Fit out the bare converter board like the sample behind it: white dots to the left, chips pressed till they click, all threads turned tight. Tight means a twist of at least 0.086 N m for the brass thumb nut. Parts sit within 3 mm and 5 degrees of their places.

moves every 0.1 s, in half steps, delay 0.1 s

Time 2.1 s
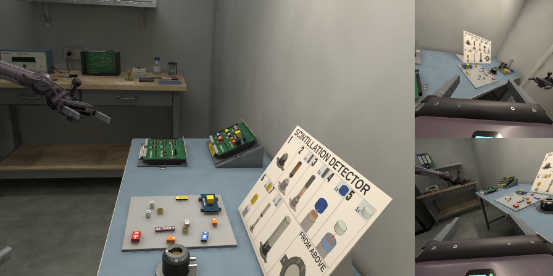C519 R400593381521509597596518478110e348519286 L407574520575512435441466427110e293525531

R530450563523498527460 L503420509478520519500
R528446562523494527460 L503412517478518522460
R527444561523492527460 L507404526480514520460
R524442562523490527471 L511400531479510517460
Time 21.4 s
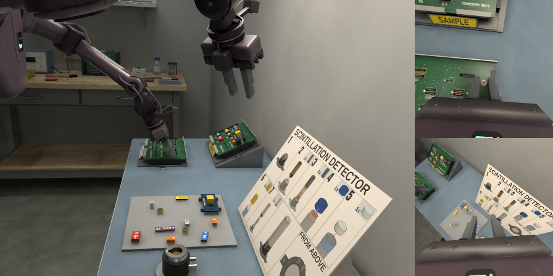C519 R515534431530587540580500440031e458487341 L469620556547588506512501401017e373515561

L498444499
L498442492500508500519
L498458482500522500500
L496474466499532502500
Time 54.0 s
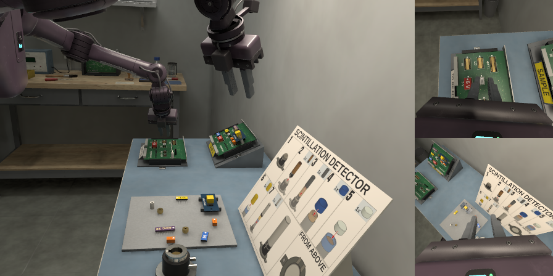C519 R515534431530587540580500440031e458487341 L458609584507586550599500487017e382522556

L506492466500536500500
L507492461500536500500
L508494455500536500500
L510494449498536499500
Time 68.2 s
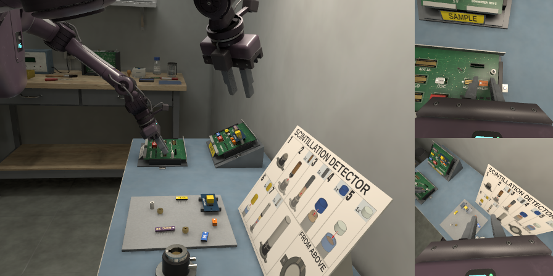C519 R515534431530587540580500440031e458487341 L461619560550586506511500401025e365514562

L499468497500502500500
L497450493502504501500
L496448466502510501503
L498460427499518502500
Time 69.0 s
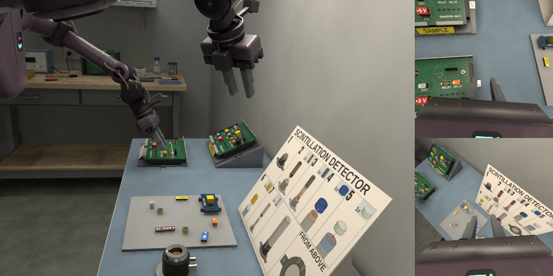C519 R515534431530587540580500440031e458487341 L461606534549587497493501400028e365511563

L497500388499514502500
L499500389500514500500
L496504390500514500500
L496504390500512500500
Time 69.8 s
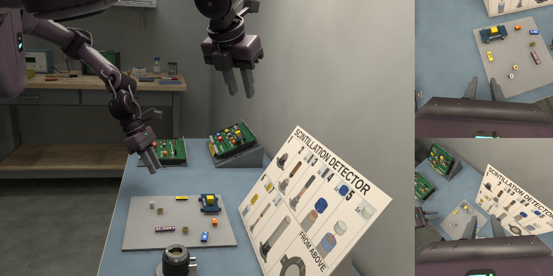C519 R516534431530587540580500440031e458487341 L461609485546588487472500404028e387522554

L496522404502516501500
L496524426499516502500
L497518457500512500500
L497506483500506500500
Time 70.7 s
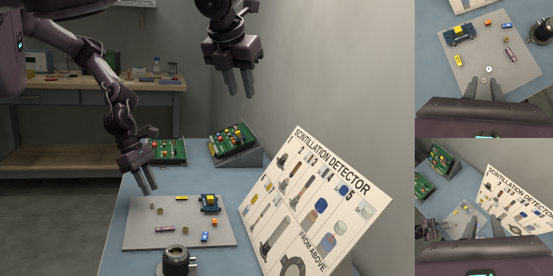C519 R515534431530587540580500440031e458487341 L461614468543588482461500408028e396527545

L503516499
L508528496498500499500
L505534496
L503534499
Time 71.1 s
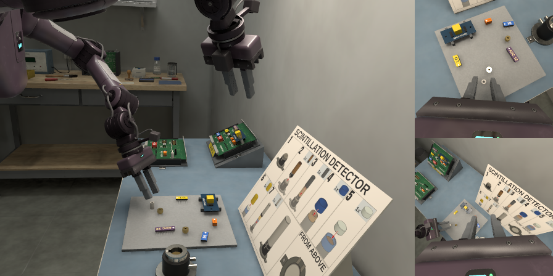C519 R516535431530587540580500440031e458487341 L462619467543588481460500408028e397530543

L500526500
L496518499
hold
hold
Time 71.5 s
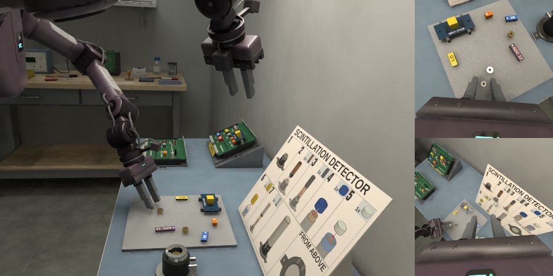C519 R516535431530587540580500440031e458487341 L462625467543588481461500408028e397531542

L499498502
L499500502500500500471
hold
hold
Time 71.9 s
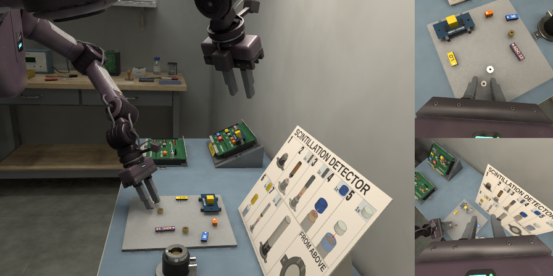C519 R516535431530587540580500440031e458487341 L462625467543588481461500408028e397531542

hold
hold
hold
hold
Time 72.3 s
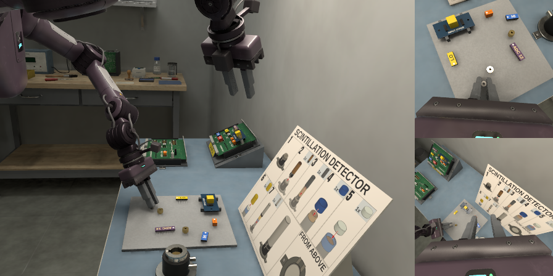C519 R516535431530587540580500440031e458487341 L462625467543588481461500408010e397531542

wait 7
L496498502
hold
hold
hold
L499490502
L499476502
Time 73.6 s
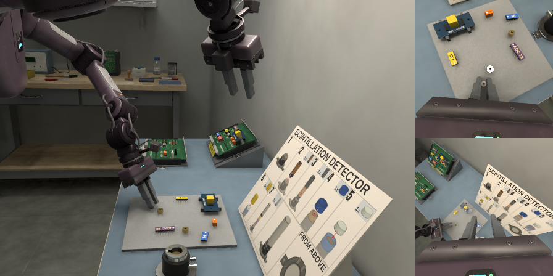C519 R516535431530587540580500440031e458487341 L462624467543588481461500408010e397531542

L498458503500498500500
L498444513500494500500
L498444547500488500500
L499452578500482500500
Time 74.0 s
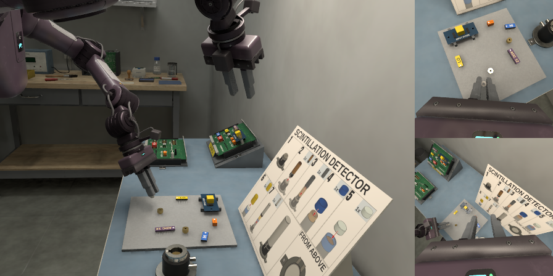C519 R516535431530587540580500440031e458487341 L462613472544588484465500406010e394527547

L499464595500482500500
L499472600500486500500
L499478603500488500500
L497484602500488500500
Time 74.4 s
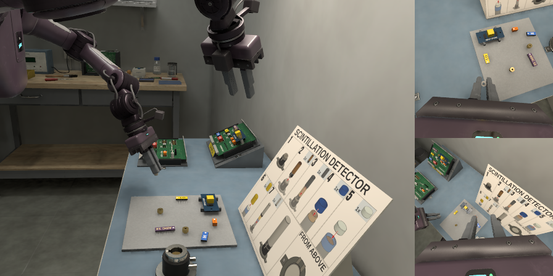C519 R515534431530587540580500440031e458487341 L463607494546588489476500403010e383519556

L499486603500488500500
L499488603500488500500
L497490602500490500500e462472518
L497492602500490500500e467474514
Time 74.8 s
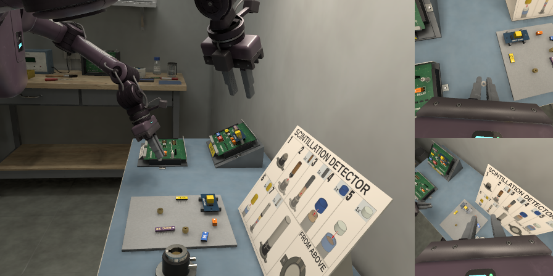C519 R515534431530587540580500440031e458487341 L463604516546588492485499401010e372513561

L499494603501490498500e469480511
L499496603501490498500
L499496603500488500500
L499496603500488500500
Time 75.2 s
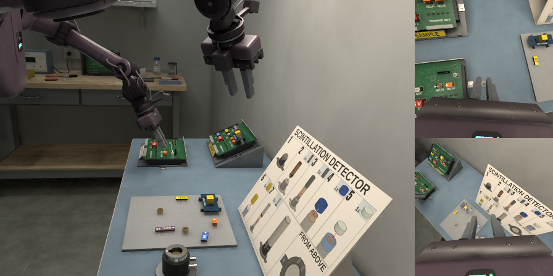C519 R515534431530587540580500440031e458487341 L463603540547588496493500400010e365509564

L499500600500488500500
L499502603500488500500
L497506602502486501500
L498510597500486500500
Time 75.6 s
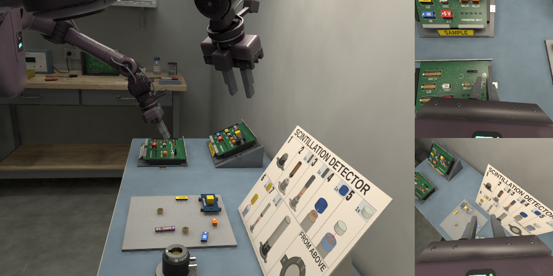C519 R515534431530587540580500440031e458487341 L463604563547588501503500400010e363508564

L497514580501486498500
L497512558501486498500
L498506528
hold
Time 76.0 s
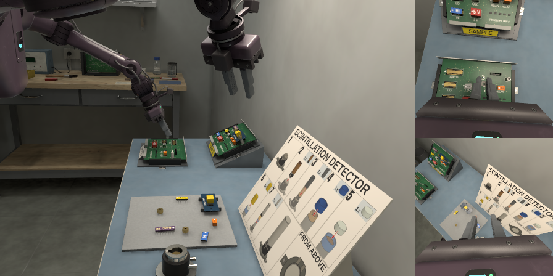C519 R515534432530587539580500440031e458487341 L463607576547588505512499401010e364509564

hold
hold
L498498499
hold
L506502499
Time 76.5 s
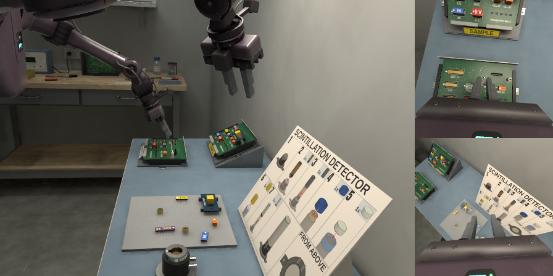C519 R515534431530587540580500440031e458487341 L463607576547588505512500401010e364509564

L518510498502500501500
L521516497
L514516497
L506512499
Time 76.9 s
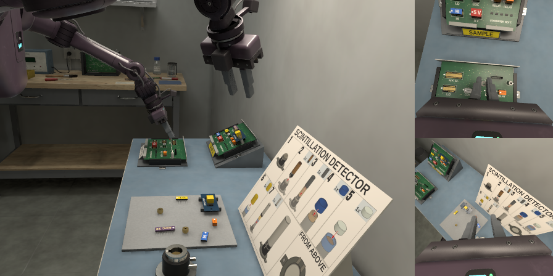C519 R516534432530587539580500440031e458487341 L467610576547588506511500401010e369512562

L500508500
L497508498
L497510498
L498514499
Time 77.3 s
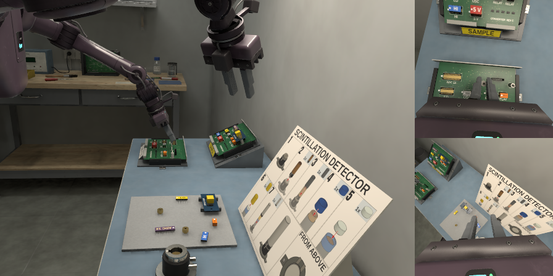C519 R515534432530587540580500440031e458487341 L467613576547588506512500401010e370513562

L498518499
L498522499
L498522499
L497520498
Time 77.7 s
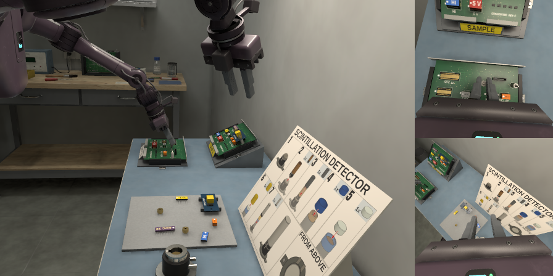C519 R516534432530587540580500440031e458487341 L467617576547588506512500401010e371515561

L498514499
L498508499
L498504499
hold
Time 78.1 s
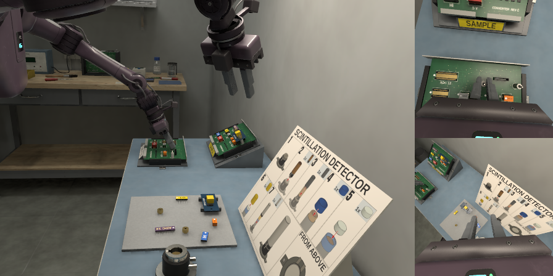C519 R515534432530587540580500440031e458487341 L467620576547588506512500401010e372517560

hold
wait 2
L498502499499500502510
L498502499499500502507
hold
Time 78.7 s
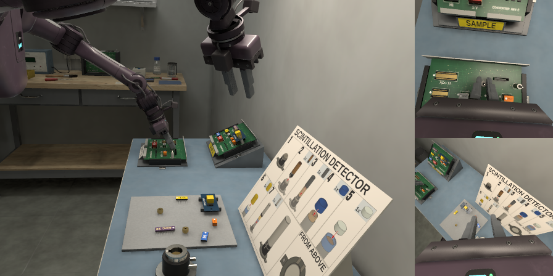C519 R515534431530587540580500440031e458487341 L467620576546588505512500401010e373517560

L498500499
L498492499
L497480498e502488504
L498462499e498482506
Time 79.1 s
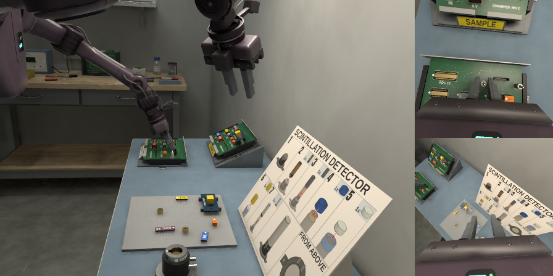C519 R516535432530587539580500440031e458487341 L467620576546589505512500401017e372515561

L499442497e487476508
L499442490501506498540e489474509
L499456476501520498540
L501472455500532500540
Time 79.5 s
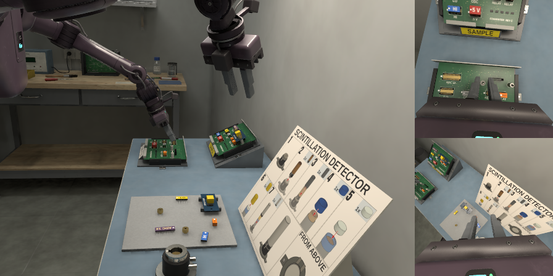C519 R515534431530587539580500440031e458487341 L467609575547588504508500400017e368510563

L503482435500536500540
L504486414500538500533
L504490400500536500500
L506492389500534500500
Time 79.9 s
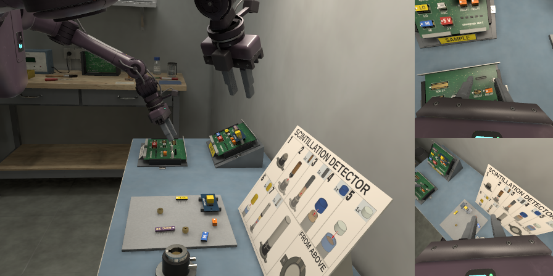C519 R515534432530587539580500440031e458487341 L468606559546588491480501402058e369509563

L506494386500532500500
L505496388500530500500
L505498388498528499500
L504498390498526499500
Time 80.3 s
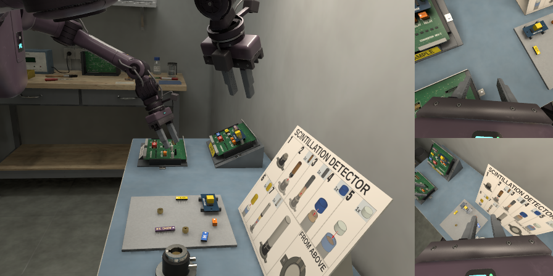C519 R515534431530587540580500440031e458487341 L470605534543588480457501410060e374510562

L504500390500526500500
L505502388500526500500e554508480
L505502388500526500500
L505502391500526500500
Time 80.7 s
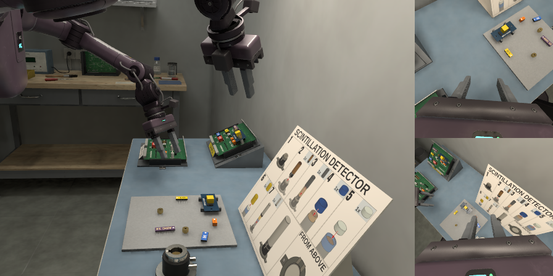C519 R515534431530587540580500440031e458487341 L471605510538588472440500420060e384512558

L502506388500526500500
L502506388498524499500
L502506391498526499500
L502508391500528500500
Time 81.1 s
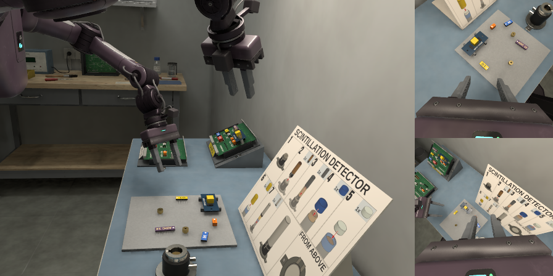C519 R516535431530587540580500440031e458487341 L472607485532588465425500433060e396516550

L502510391500528500500
L502512391500528500500
L501514393500530500500
L500518399498534499500
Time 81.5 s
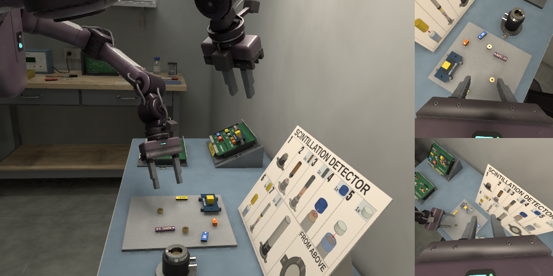C519 R516535431530587540580500440031e458487341 L473609460523588459413500451060e410520537

L500520406498536499500
L499518425498532499500
L497516450500526500500
L497510476500518500500
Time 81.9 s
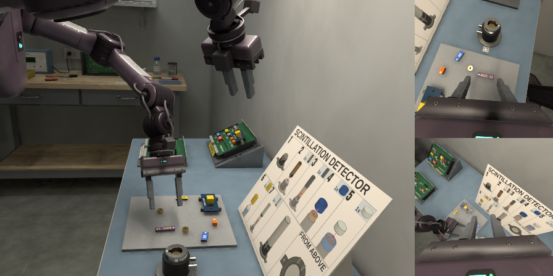C519 R516535431530587540580500440031e458487341 L474614442512588453403500475060e419522523

L497502493
hold
hold
hold
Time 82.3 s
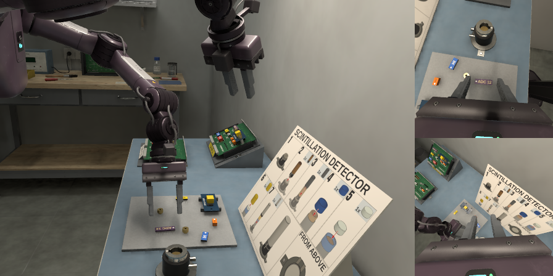C519 R516535431530587540580500440031e458487341 L474615440510588453402500480060e419522521

L498514496
L497530493498500499500
L497536493
L497534498
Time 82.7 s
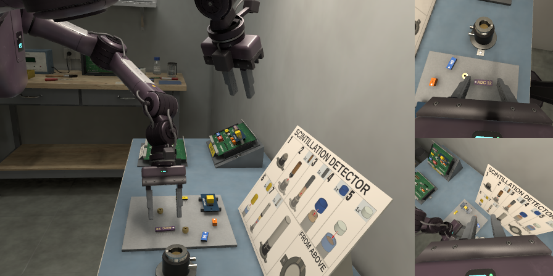C519 R516535431530587540580500440031e458487341 L474620438510587452402500480060e419525519

L497526501
L497516501
L497508501
hold
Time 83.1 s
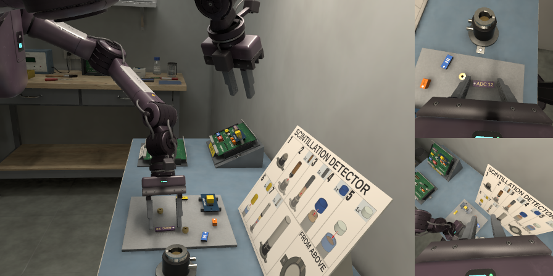C519 R516535431530587540580500440031e458487341 L474625438510587452402500480060e419527517

hold
L498498503500500500460
L498498503500500500460
L497498501500500500460
L497498501
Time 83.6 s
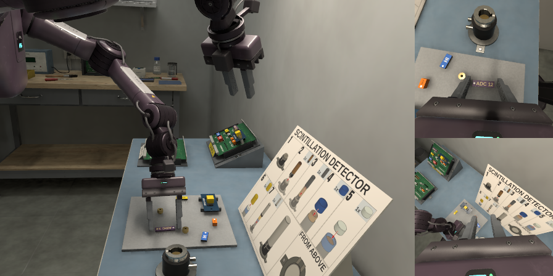C519 R516535431530587540580500440031e458487341 L474625438510587452402500480060e419527517

L497498501500500500460
L497498501500500500490
L497498501500500500490
L497498501500500500490
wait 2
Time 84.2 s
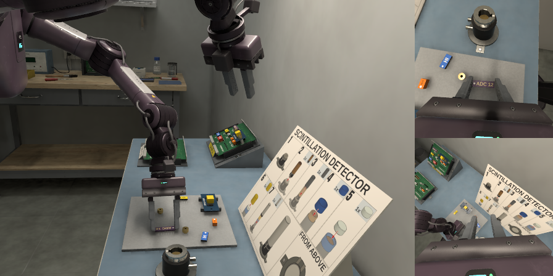C519 R516535431530587540580500440031e458487341 L474625438509587452402500480049e419527516

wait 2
L498488503
L498476503
L498462503500496500500
L496452507500492500500
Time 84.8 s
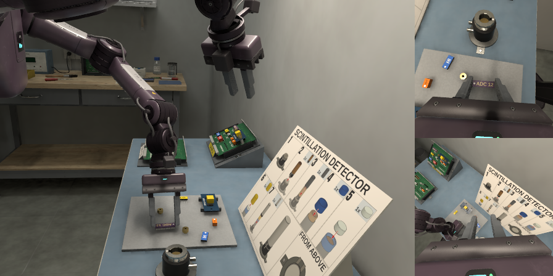C519 R516535431530587540580500440031e458487341 L474621438510587453402500479049e419525519

L496456524500482500500
L496466545500470500500
L497472570498466499500
L496476589498466499500
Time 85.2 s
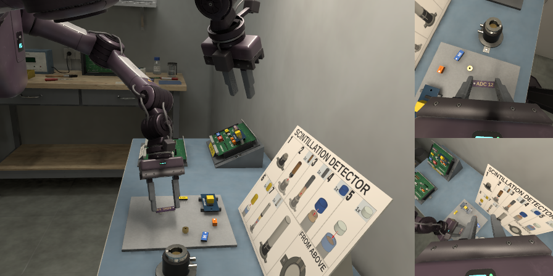C519 R516535431530587540580500440031e458487341 L473613448519587455408500460049e414522531

L494480599500468500500
L492482603500472500500
L491486604500474500500
L491488604500474500500
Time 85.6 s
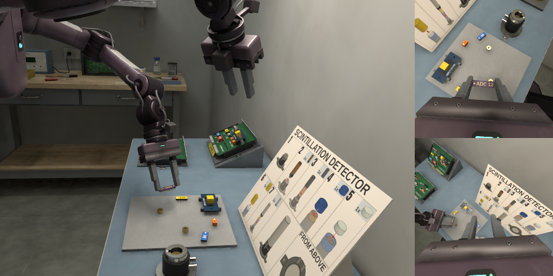C519 R516535431530587540580500440031e458487341 L472609471529587461420500441049e401519546

L491490604500476500500
L491490604500478500500
L493492605500478500500
L491492604500480500500
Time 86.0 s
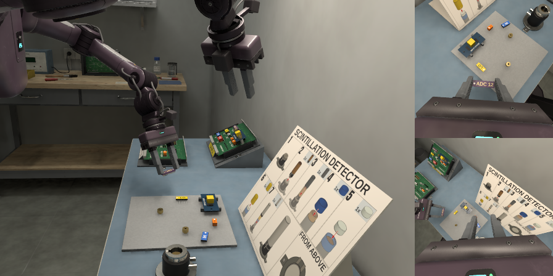C519 R516535431530587540580500440031e458487341 L471607494536587467432500427049e388516555

L491494604500480500500
L493494605500480500500
L490496606500480500500
L490496606500480500500e468480515
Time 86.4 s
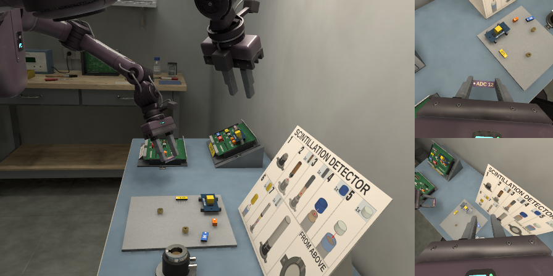C519 R515535431530587540580500440031e458487341 L469606517540587472443500417049e377512560

L491496604500480500500
L491496604501478498500
L491498604503478499500
L491500604502480501500
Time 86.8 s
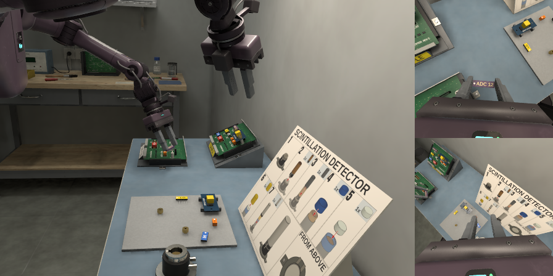C519 R515534431530587540580500440031e458487341 L468605541544587480458500409049e370509563

L491500604500480500500
L490500606500478500500
L489500603500476500500
L489502603500474500500
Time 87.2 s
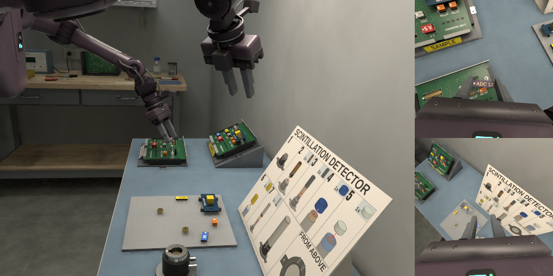C519 R515534432530587540580500440031e458487341 L466606565547587487473500404049e367508563

L491504604501474498500
L491506604503472499500
L490508602502468501500
L491510593500468500500
